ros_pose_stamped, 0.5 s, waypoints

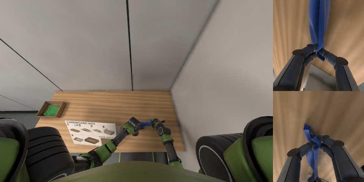R 338 -171 74, 18 7 -98, -92 -35 -19, 0, tips 0 -11 144, 12 2 146, -12 1 146. L 305 20 74, 36 7 -93, -92 -15 -37, 0, tips 0 8 145, 12 -3 147, -12 -3 147. Base. Camera 102 -1 1020, 56 0 -83, -1 -100 0
right_pose: {position: {x: 0.3384, y: -0.1706, z: 0.0740}, orientation: {x: -0.819, y: 0.566, z: -0.055, w: 0.079}}
right_gripper: {position: 0.0000}
right_thumb: {thumb_x: 0.0000, thumb_y: -0.0106, thumb_z: 0.1444}
right_index: {index_x: 0.0115, index_y: 0.0017, index_z: 0.1461}
right_middle: {middle_x: -0.0115, middle_y: 0.0012, middle_z: 0.1465}
left_pose: {position: {x: 0.3050, y: 0.0204, z: 0.0742}, orientation: {x: -0.751, y: 0.633, z: -0.118, w: 0.148}}
left_gripper: {position: 0.0000}
left_thumb: {thumb_x: 0.0000, thumb_y: 0.0077, thumb_z: 0.1448}
left_index: {index_x: 0.0115, index_y: -0.0033, index_z: 0.1468}
left_middle: {middle_x: -0.0115, middle_y: -0.0028, middle_z: 0.1466}
base: {forward: 0.0000, left: 0.0000, turn_left: 0.000}

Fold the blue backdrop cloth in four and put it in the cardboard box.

right_pose: {position: {x: 0.3045, y: -0.1765, z: 0.0427}, orientation: {x: -0.818, y: 0.567, z: -0.055, w: 0.078}}
right_gripper: {position: 0.0002}
right_thumb: {thumb_x: 0.0000, thumb_y: 0.0106, thumb_z: 0.1334}
right_index: {index_x: 0.0115, index_y: -0.0149, index_z: 0.1367}
right_middle: {middle_x: -0.0115, middle_y: -0.0165, middle_z: 0.1370}
left_pose: {position: {x: 0.2711, y: 0.0158, z: 0.0439}, orientation: {x: -0.751, y: 0.634, z: -0.118, w: 0.146}}
left_thumb: {thumb_x: 0.0000, thumb_y: -0.0127, thumb_z: 0.1340}
left_index: {index_x: 0.0115, index_y: 0.0144, index_z: 0.1379}
left_middle: {middle_x: -0.0115, middle_y: 0.0146, middle_z: 0.1377}
